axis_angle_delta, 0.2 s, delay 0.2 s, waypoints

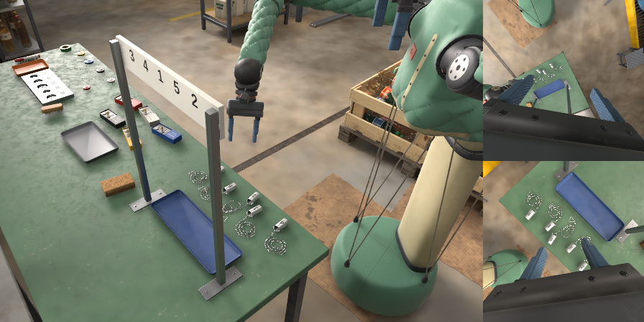R 759 274 250, 8 44 -90, 98 12 14, 67. L 469 519 700, 0 0 -100, 0 100 0, 110. Camera 745 1288 1002, 1 -77 -64, -100 -2 0

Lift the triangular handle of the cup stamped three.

right position: 2.6 6.1 -7.6; rotation: 0.30 0.13 -0.94 17.3; gripper: 6.0
left position: 0.1 0.0 0.0; rotation: 0.55 -0.83 0.11 0.1
